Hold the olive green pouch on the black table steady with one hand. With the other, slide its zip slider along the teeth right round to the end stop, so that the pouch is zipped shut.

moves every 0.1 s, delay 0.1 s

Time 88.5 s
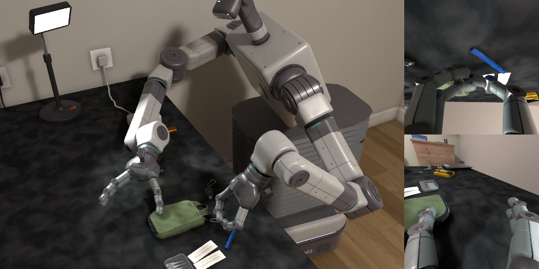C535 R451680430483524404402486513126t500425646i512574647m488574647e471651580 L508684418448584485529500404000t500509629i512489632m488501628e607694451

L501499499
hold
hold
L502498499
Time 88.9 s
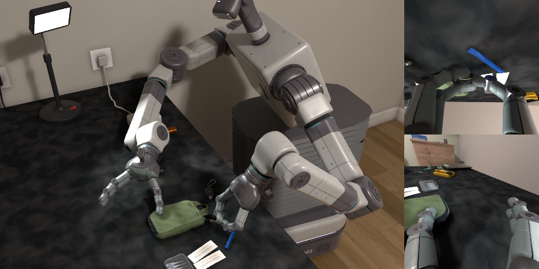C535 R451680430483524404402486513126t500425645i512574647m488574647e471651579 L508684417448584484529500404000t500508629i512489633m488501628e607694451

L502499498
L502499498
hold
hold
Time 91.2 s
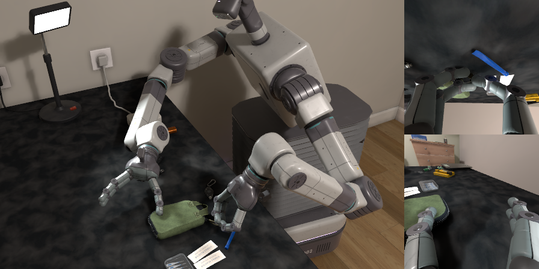C535 R451680430483524404402486514126t500425645i512574647m488574647e471651579 L507686419448584484529500404000t500508629i512489633m488501628e607694452

Lt500502500i500497500m500498500
Rt500501500 Lt500503500i500497500m500497500
Lt500508501i500493499m500488501
Rt500501501 Lt500513501i500490498m500483501
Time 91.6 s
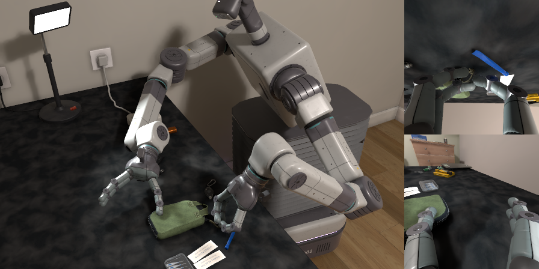C535 R451680430483524404402486514126t500425645i512574647m488574647e471651579 L507686419448584484529500404001t500511630i512487633m488499628e607694452

Lt500515500i500487498m500479502
Rt500501501 Lt500510499i500492499
Lm500490501
hold
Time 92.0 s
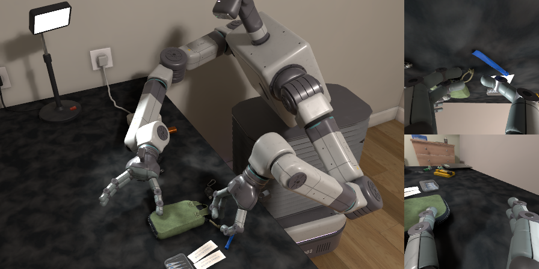C535 R451680431484524404402486513126t500426646i512574647m488574647e470651580 L507686419448584484529500404031t500525630i512475631m488479630e607694452

hold
hold
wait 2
L501498501
R502501501t500500499 L501495502
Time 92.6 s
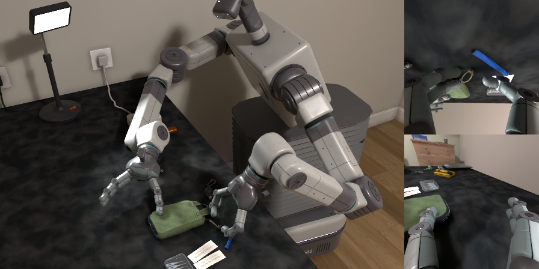C535 R451680431484525404402486513126t500426646i512574647m488574647e470651580 L507686419448584484529500404036t500527629i512474631m488474631e607694452

R502496502 L502492502
R502489502t500499500 L504488503
R503481503t500499500 L506484505
R504473506 L507481506
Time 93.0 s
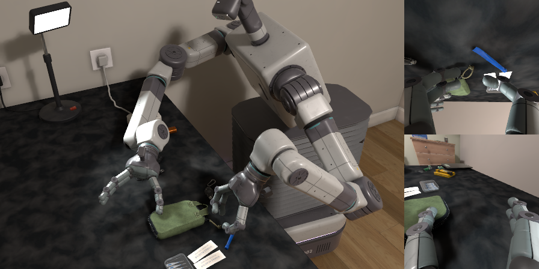C535 R451678430483525405402484513126t500425646i512574647m488574647e470648580 L508683419448584485529500404036t500527629i512474631m488474631e607694451

R504470510 L507480506e503488493
R505472514t500499500 L507481506e507483492
R505473516t500499500 L507481506e505485493
R504477517 L506482506e501490494
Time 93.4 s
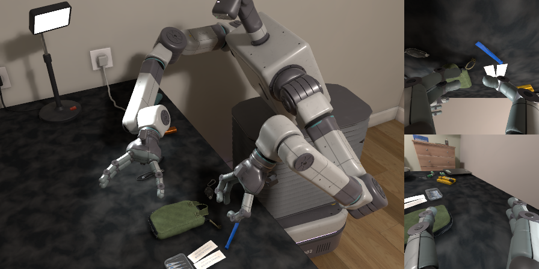C535 R452666434483525405402482513126t500425646i512574647m488574647e469633582 L511675421448584484529500404036t500527629i512474631m488474631e608689448

R505481517 L505484505e502488494
R504488512 L504488503e505488495
R503493507 L503492503e505490496
R501496504 L502496502e503495498
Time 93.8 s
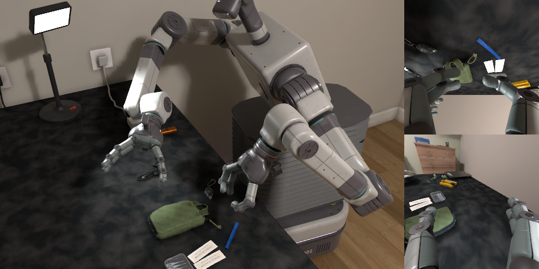C535 R453660440483525405402482513126t500425646i512574647m488574647e469621588 L513669423448584484529500404036t500527629i512474631m488474631e609684446

hold
hold
hold
hold
hold
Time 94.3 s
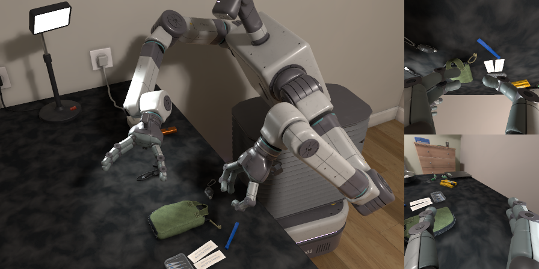C535 R453659440483525405402482513126t500425646i512574647m488574647e468620588 L513669423448584484529500404036t500527629i512474631m488474631e610683446

R501499501 L501498501
R501500501
hold
hold
hold
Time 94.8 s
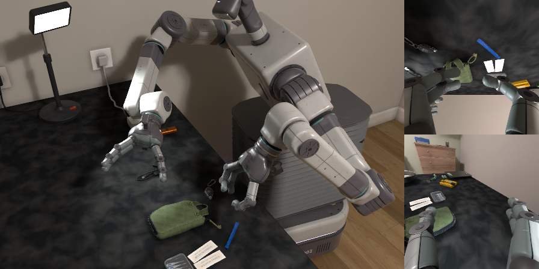C535 R453660440483525405402482513126t500425646i512574647m488574647e468621588 L513669423448584484529500404036t500527629i512474631m488474631e610683446

hold
hold
hold
hold
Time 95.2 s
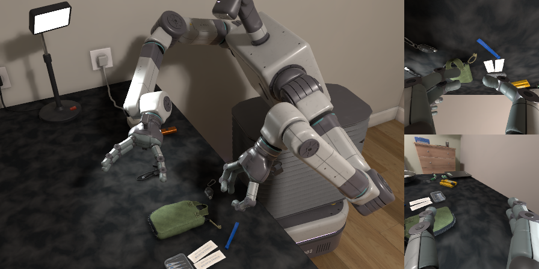C535 R453660440483525405402482513126t500425646i512574647m488574647e468621588 L513669423448584484529500404036t500527629i512474631m488474631e610683446

hold
hold
hold
hold
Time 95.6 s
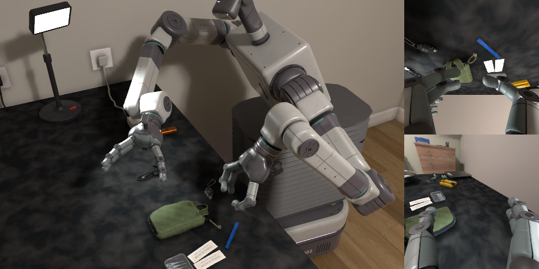C535 R453660440483525405402482513126t500425646i512574647m488574647e468621588 L513669423448584484529500404036t500527629i512474631m488474631e610683446

done
